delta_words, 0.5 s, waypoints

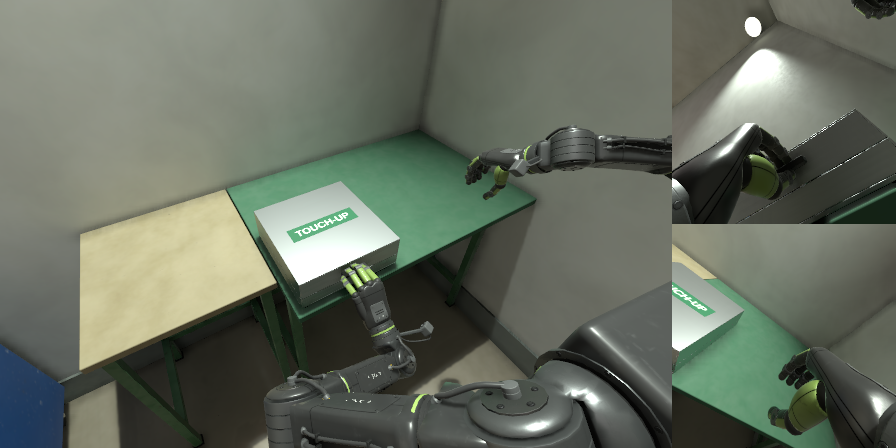R 352 473 644, -10 98 18, -47 -21 86, 40, tips 15 19 124, 21 74 126, 4 74 125, -13 75 122, -28 77 109. L 49 626 501, -44 14 89, 8 99 -12, 6, tips 16 -38 124, 20 -58 125, 5 -59 124, -12 -59 122, -28 -57 109. Base. Camera 1497, 0 68 73, 100 1 0

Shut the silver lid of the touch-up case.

R left 1 tipaway 0 open 6t500497500i500503500m500503500r500503500l500503500 L left 3 down 2 away 1 tipaway 0 open 5t500503500i500498500m500498500r500498500l500498500 B500500500
